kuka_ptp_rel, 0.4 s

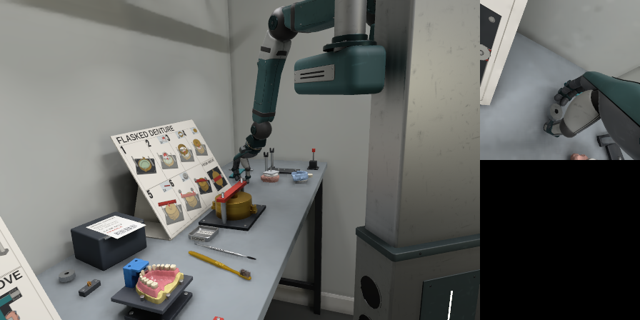R joints -21 80 85 -22 -2, 599 222 16, 1 -2 -100, 92 38 0, 44, tips 15 17 125, 23 76 126, 6 76 125. Torso joints 891. Base. Camera -580 498 364, 95 -22 -22, -23 -97 -4

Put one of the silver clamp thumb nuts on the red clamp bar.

PTP_REL {A1 0.07, A2 -0.04, A3 0.13, A4 -0.10, A5 -0.06}
GRIP(30.4)
SET_thumb({thumb_x -0.1, thumb_y 7.7, thumb_z 0.0})
SET_index({index_x 0.0, index_y -7.6, index_z 0.0})
SET_middle({middle_x 0.0, middle_y -7.2, middle_z -0.1})
